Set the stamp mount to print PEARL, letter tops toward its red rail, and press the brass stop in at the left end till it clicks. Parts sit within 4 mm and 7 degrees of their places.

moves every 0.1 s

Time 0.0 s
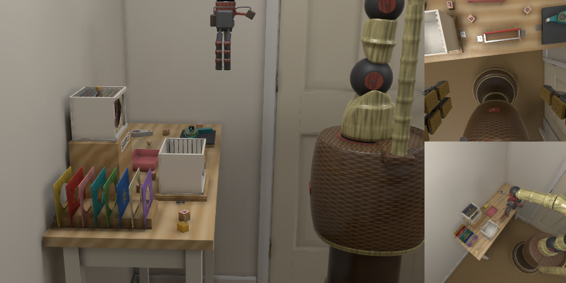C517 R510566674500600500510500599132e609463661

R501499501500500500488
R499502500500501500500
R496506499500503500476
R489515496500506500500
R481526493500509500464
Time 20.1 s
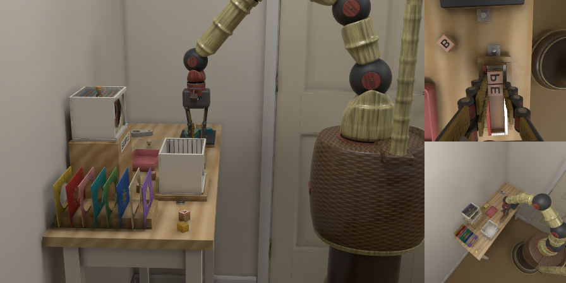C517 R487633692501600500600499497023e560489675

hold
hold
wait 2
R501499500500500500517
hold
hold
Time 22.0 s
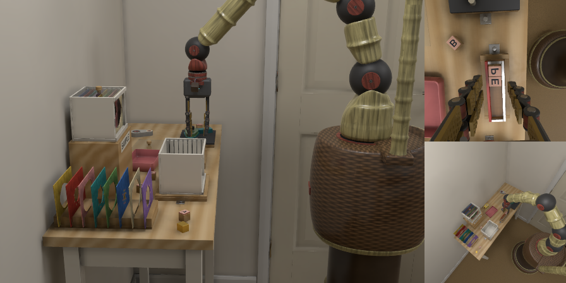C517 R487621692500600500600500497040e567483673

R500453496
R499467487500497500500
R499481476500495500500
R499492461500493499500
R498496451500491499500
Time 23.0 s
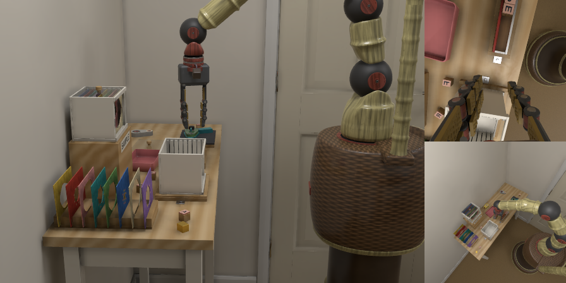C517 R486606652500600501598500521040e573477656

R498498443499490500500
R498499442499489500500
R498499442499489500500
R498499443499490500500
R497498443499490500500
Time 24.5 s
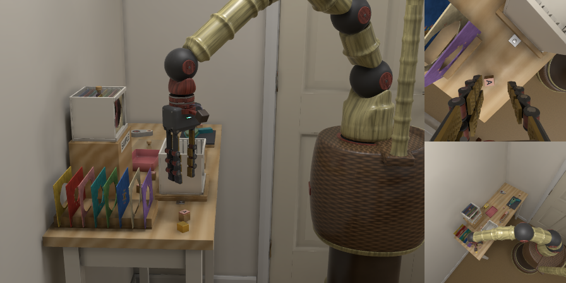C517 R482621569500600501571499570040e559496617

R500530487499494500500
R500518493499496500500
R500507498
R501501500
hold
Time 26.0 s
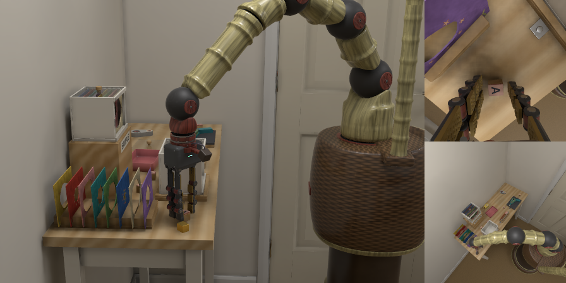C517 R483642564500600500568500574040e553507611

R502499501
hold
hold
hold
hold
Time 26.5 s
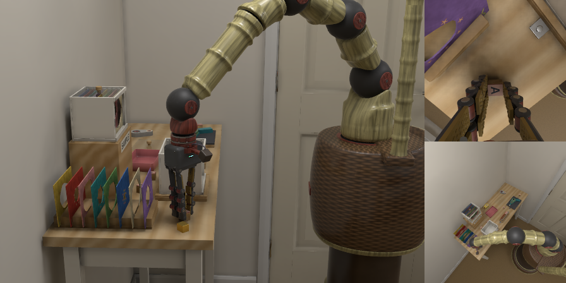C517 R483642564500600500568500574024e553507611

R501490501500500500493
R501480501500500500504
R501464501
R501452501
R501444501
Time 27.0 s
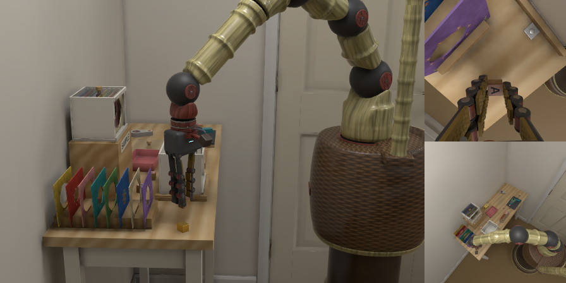C517 R483633564499600500568500574023e557501614

R501444501
R501446501500499500500
R501449503500498500500
R502462509500492499500
R502476517500486499500
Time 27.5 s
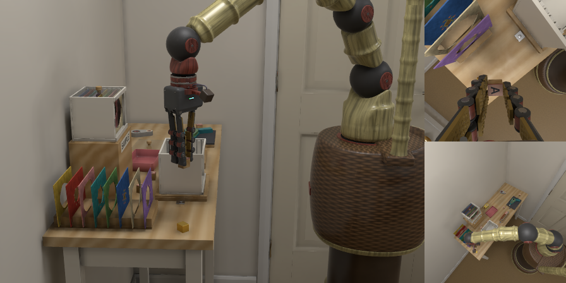C517 R483604566499600500564501577023e564490619

R502490528500482499500
R502496537500481500500
R503498542500480500500
R504498544500480500500
R504498545501480500500
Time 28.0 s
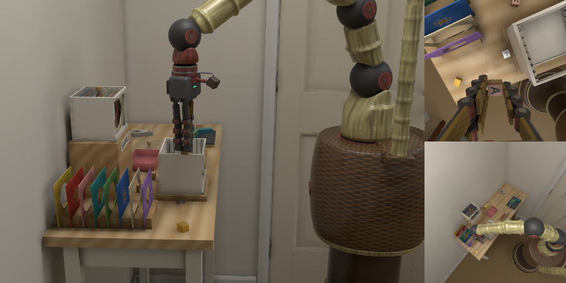C517 R484602584500600499534501594023e568484629

R503499545501480500500
R503498544500479500500
R503498544500480500500
R503498545501480500500
R503498545501480500500
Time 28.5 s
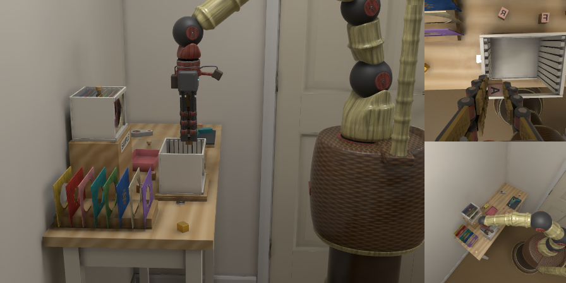C517 R485602607500600499498501600023e571480639

R503498544501480500500
R504498544500480500500
R504499544500480500500
R503498545500480500500
R503498545501479500500
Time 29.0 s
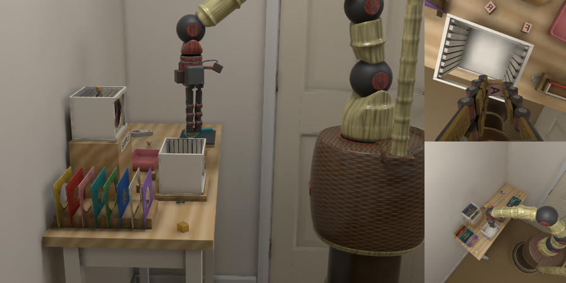C517 R485602627500600499466501594023e574477649

R503498544501479500500
R503498544501480500500
R503499544500480500500
R503499545500480500500
R503499545501480500500
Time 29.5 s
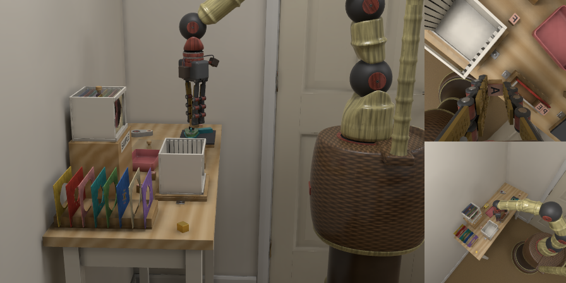C517 R486602653501600499431501573023e575476657

R504498544501480500500
R504499543501480500500
R503502541500480500500
R502508538500480500500
R502521533500480500500
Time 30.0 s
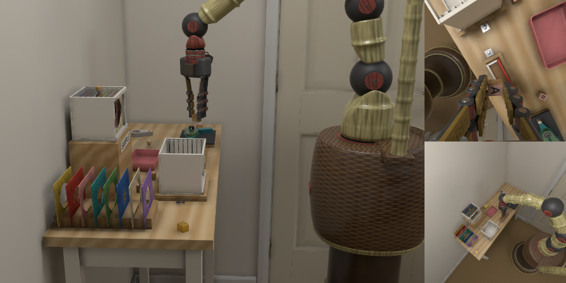C517 R487604675501600499410501544023e574477665

R502533528501480501500
R502540521501480501500
R502539516500480501500
R502530511500483501500
R502518507500487501500
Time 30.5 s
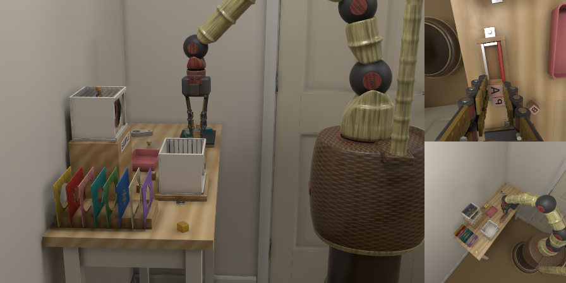C517 R487622685501600499401501510023e566485671

R502507503500493500500
R502501501500497500500
hold
hold
R502503499500500504500
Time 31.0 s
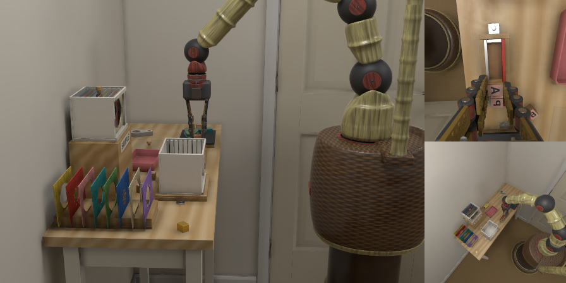C517 R487625686501600499400501503023e565485671

R502507499501500508500
R503510500
R502509500
R500510501
R500508501
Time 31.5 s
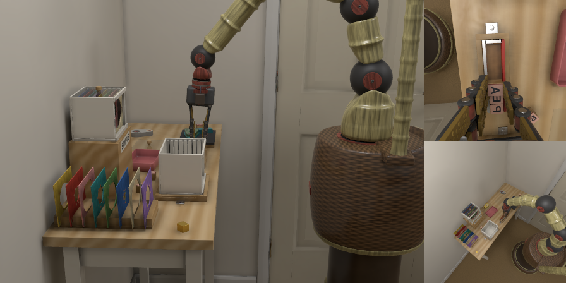C517 R488630686494600500400494503023e565486671

R501506502499500499500
R501504503500500497500
R500503503500501495500
R500503501500501495500
hold
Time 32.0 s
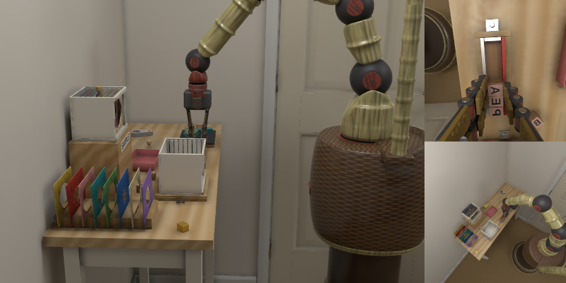C517 R487633687500600500400500504023e561489672

hold
R501499500
hold
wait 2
R501499500500500500517
hold
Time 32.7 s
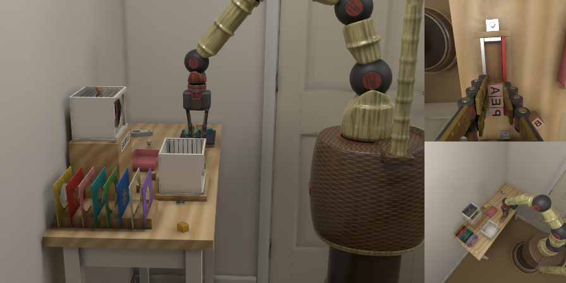C517 R487633687500600500400500504023e561489672

hold
hold
hold
R501498501
hold
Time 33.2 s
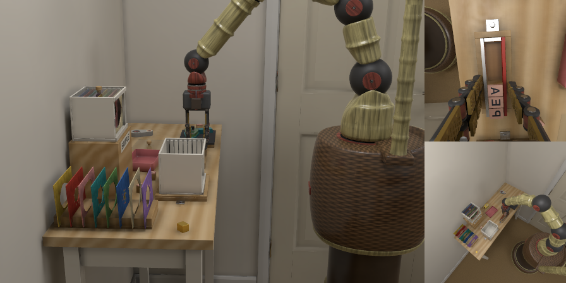C517 R487633687500600500400500504040e561489672

hold
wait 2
R501493500500500500496
R501487500
R500476499500503501500
R499469496500507501500
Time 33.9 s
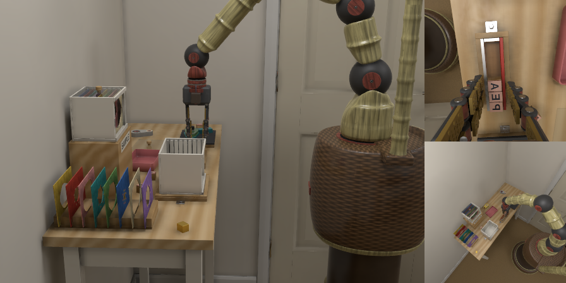C517 R487627686499600500400499507036e563487672

R496464489500512500500
R492464481500517500500
R486464473500520501500
R483466467500520501500
R482473464500520501500
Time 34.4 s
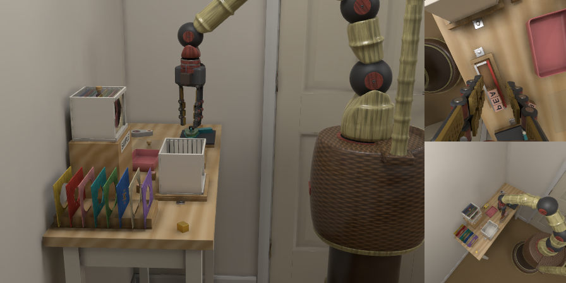C517 R480609673498600501407498538036e569481666

R482481463500520501500
R482490464499520501500
R481495464499520502500
R481499464499520502500
R482499463499520502500
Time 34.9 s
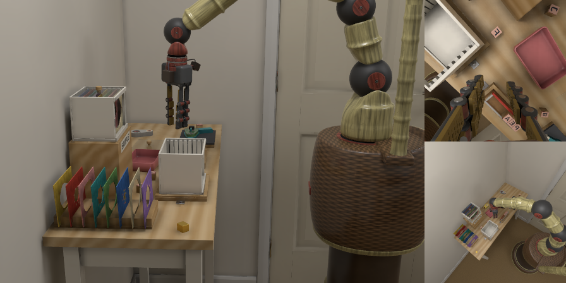C517 R470606654496600501427496568036e565482658

R482498464499520502500
R482498464499520502500
R482498464499521502500
R482499464499521502500
R482499464498520502500
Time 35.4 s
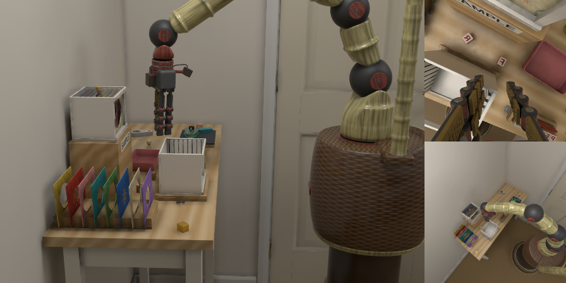C517 R461606636494600502454495589036e558487649

R482500464498520502500
R483504467498520502500
R485512469499520502500
R488526474499520502500
R489537478498520503500
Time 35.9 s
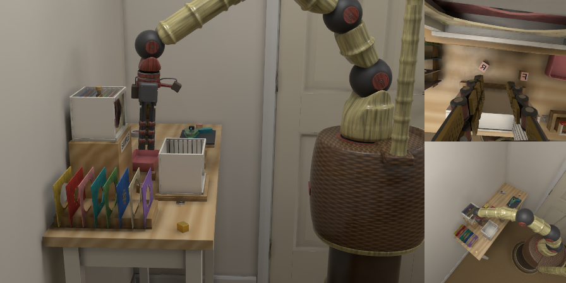C517 R452614617493600503492497600036e550496640

R492542483498520503500
R494540487498519502500
R497530492498518502500
R499519496498518502500
R500506499497528503500
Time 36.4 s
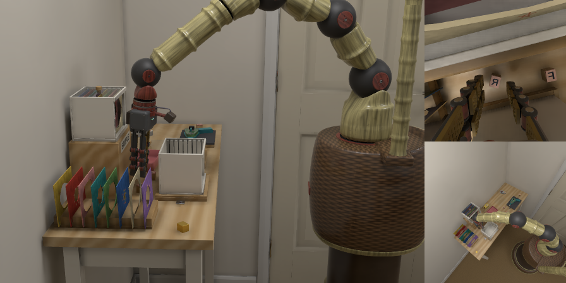C517 R449630612491600503523499597036e543506635

R502501500496541502500
R501498501495550502500
R501499501495554502500
R501499501494556502500
R501498501494557502500
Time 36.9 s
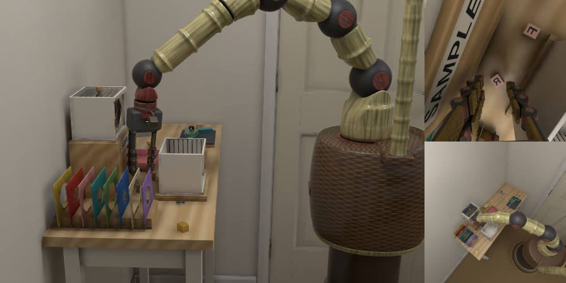C517 R449631611490599502593508535036e543506635

R501497501494557502500
R501497501495555502500
R501498501496548502500
R501498501496539501500
R502498501498523501500
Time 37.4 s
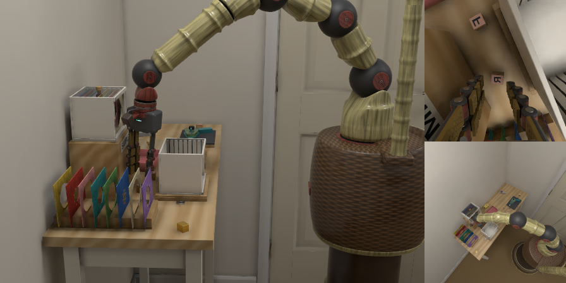C517 R449631611490599503588510453036e543506635

R502498501
R502498500500501500500
hold
R501499501
R503502501
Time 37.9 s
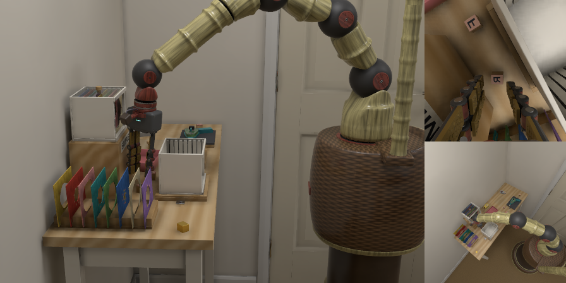C517 R449631611490599503586510450036e543506635

R505506501499501500500
R503513501
R500519501
R499520501
R500515501500500501481
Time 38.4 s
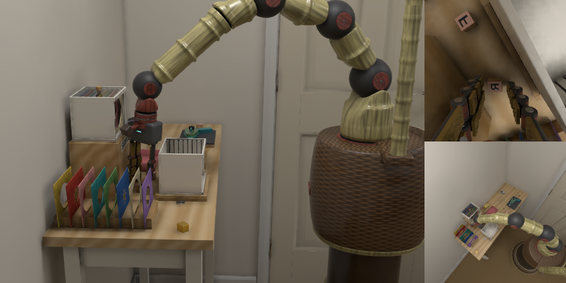C517 R449640611490600502586509449036e541510635

R501508501
R502504501
R501500501500500500500
hold
hold
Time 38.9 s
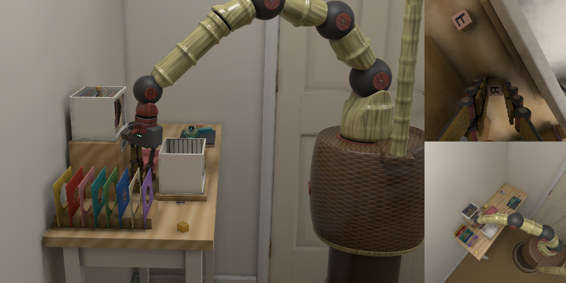C517 R449642611490599502586510449024e540512634

hold
R501498501500500500493
R501498501500500500504
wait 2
R501490501
R501480501
R501464501
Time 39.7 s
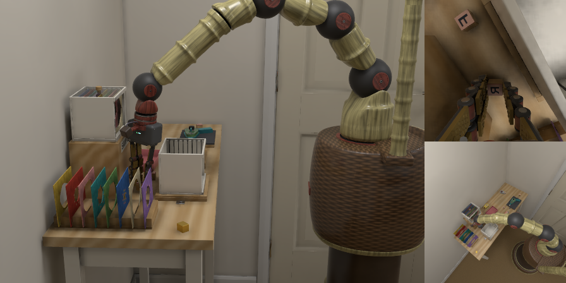C517 R449639611490599502586510449024e541510635

R502453501
R501444501
R502444501
R501450503
R502458508500499500500
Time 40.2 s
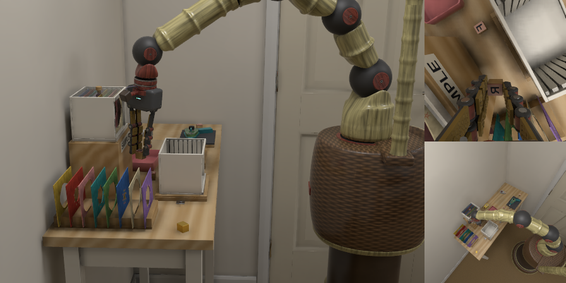C517 R450613612490599502586510450024e549498637

R505473520500497499500
R509486532500495499500
R514496544500493499500
R517498551500492499500
R521498554500491499500
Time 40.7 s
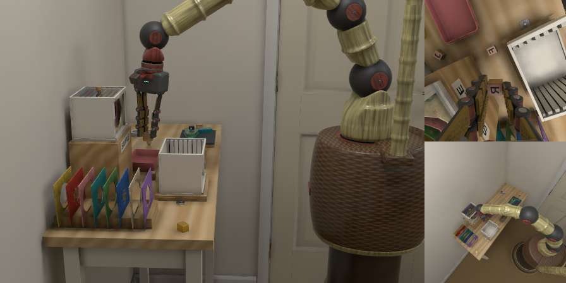C517 R454606629490600501590509458024e555491646

R524498554500491499500
R526498552500492499500
R528498550500492499500
R531499549500491499500
R532498547500491499500
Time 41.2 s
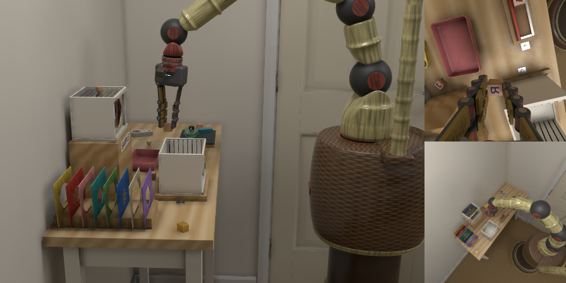C517 R467606656491600499596508473024e565484658

R532499543501492499500
R531503539501492499500
R528513533500491499500
R525523527500491498500
R521532521500492499500
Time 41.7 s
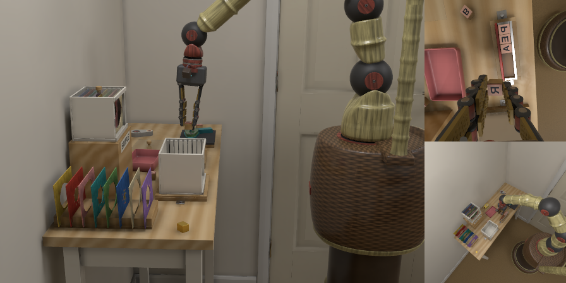C517 R482612675493600497599507488024e571481666

R517535516500493500500
R513529511500495500500
R508517507500497500500
R504506504
hold
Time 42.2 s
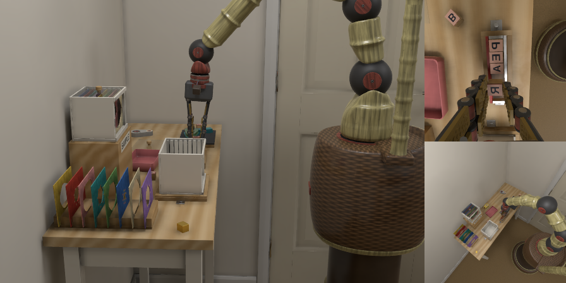C517 R487624681494600497600506496024e568484669

hold
R501498500
R501499500
R501503500500500497500
R500508501501500495500
R500511501501500496500
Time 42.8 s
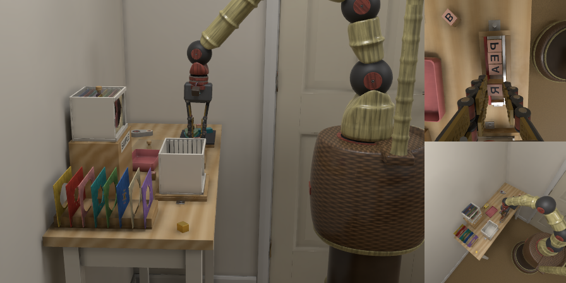C517 R487626681497600497600502496024e566486670

R501511501
R502508501
R502506501
R502505502500500502500
R502505503500500504500
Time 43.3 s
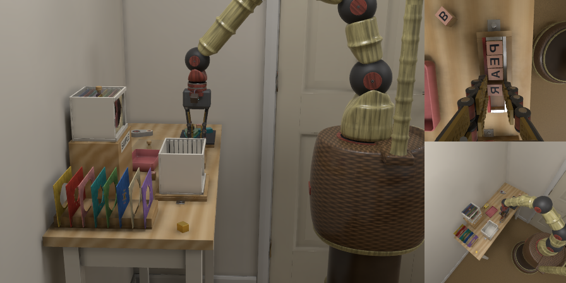C517 R487631681498600498600502496024e563488670

R503504502500500505500
R503502501500500505500
hold
hold
hold
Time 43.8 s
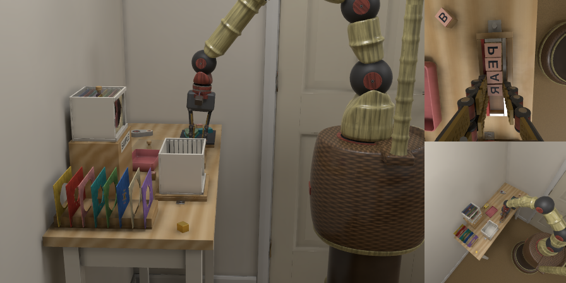C517 R487633682492600498600508496024e565488670

R500500500500500500516
hold
hold
hold
R501499501
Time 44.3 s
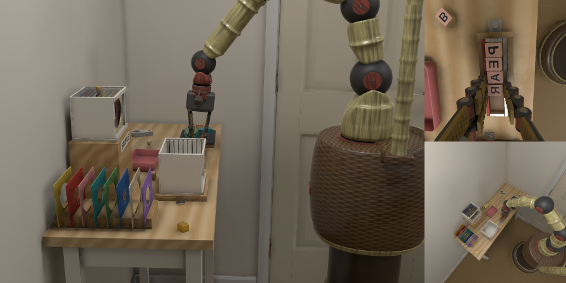C517 R487633682492600498600508496028e565488670

hold
hold
R502499500
hold
hold
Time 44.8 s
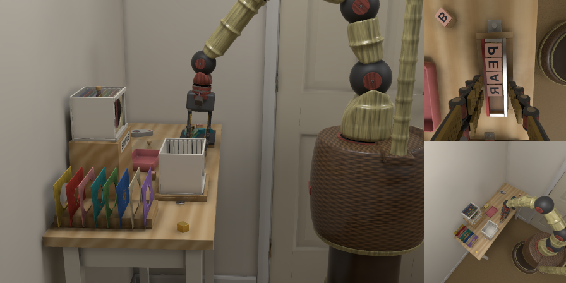C517 R487633682492600498600508496040e565488670

hold
R501493501
R501486501
R501477503
R501474506500499500500
R501478516
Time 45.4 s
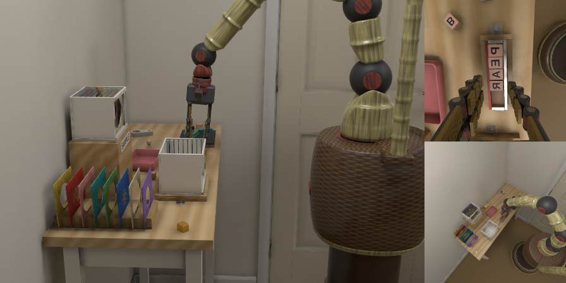C517 R487626683492600498600508497040e569484670

R501487527500498499500
R500494540500497499500
R499498549500496499500
R501499554501496499500
R501499554501497499500
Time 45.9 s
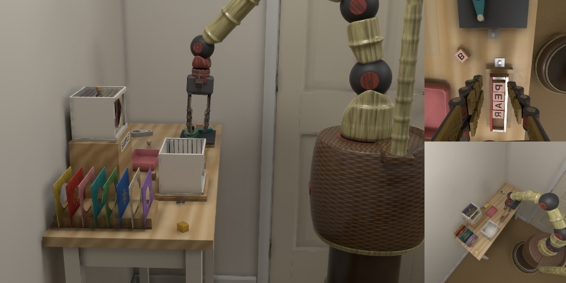C517 R487623704493600498600507502040e568486679

R502498553501497499500
R501498553501496499500
R501498553501496499500
R500499553501497499500
R500499553502497499500
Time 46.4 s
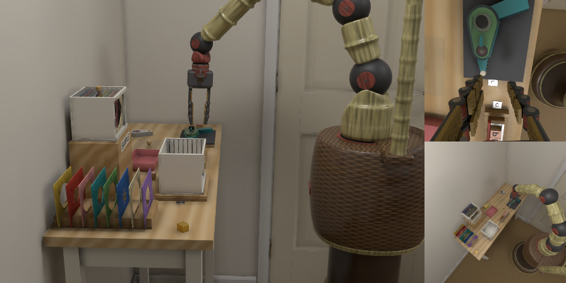C517 R486623732496600497600505509040e565491693

R500498553502496499500
R501498552501496500500
R501498553501496500500
R501498552502497499500
R500498551502497499500
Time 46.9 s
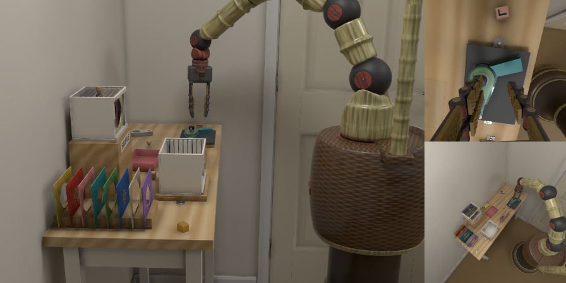C517 R486623760497600498599503515040e562500707

R500499547501496499500
R500500544501496499500
R500504538501497500500
R500508532502497500500
R501513525501496499500
